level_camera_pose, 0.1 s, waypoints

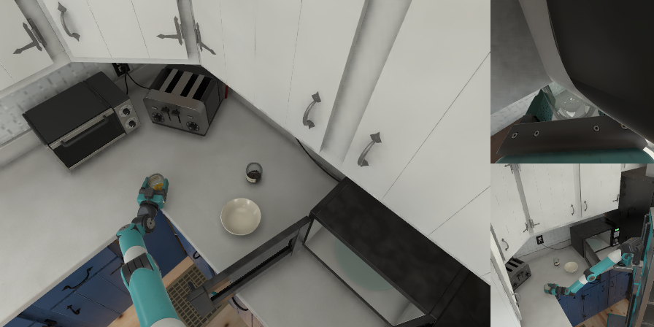R -373 1146 652, 10 9 99, -100 0 10, 65. Camera 1205, -1 84 54, 100 2 0
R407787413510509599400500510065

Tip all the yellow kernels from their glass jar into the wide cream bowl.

R407787413510509599401499510050
